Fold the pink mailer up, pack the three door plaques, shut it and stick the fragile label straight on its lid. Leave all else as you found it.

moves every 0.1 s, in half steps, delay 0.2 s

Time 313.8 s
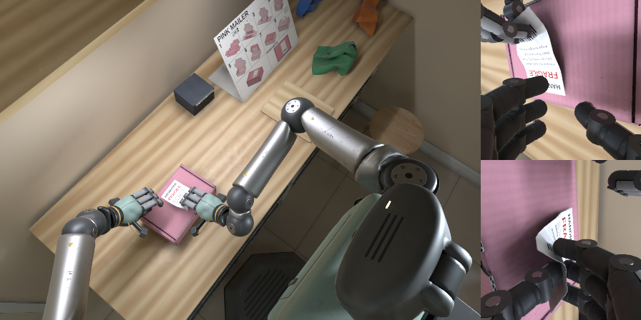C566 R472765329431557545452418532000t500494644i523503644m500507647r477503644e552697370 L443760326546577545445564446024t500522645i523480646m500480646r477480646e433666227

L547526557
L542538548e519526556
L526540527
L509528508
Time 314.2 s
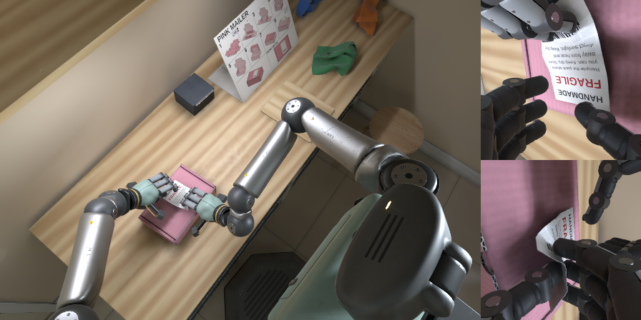C566 R473765329431557545452418532000t500494644i523503644m500507647r477503644e552697371 L453763340546576545445564447024t500522645i523480646m500480646r477480646e435671239

L502516498
L503508496
Lt500506502
Lt500508503
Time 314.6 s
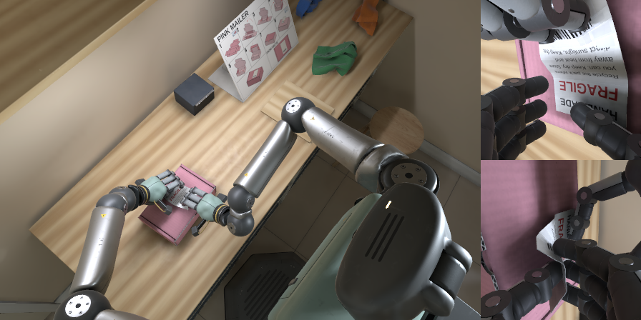C566 R473765329431557545452418532000t500494644i523503644m500507647r477503644e552697371 L456769343546576545445565447019t500517643i523480646m500480646r477480646e437674243

Rt500505498m500490496 Lt500509503
Rt500502500m500497499 Lt500510503
Rt500499500m500501500 Lt500511503
Ri500501500r500501500 Lt500512504
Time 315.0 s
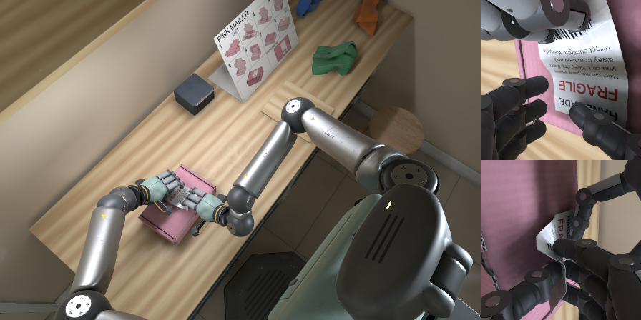C566 R473765329431557545452418532000t500494644i523503644m500507647r477503644e552697371 L456769343546576546445564447019t500517643i523480646m500480646r477480646e437674243

Rt500499499i500502500r500502500 Lt500512504
Rt500499499m500501499 Lt500513504
Rt500497499i500504500m500503499r500504500 Lt500513504
Rt500492500i500508501m500508500r500508501 Lt500514504
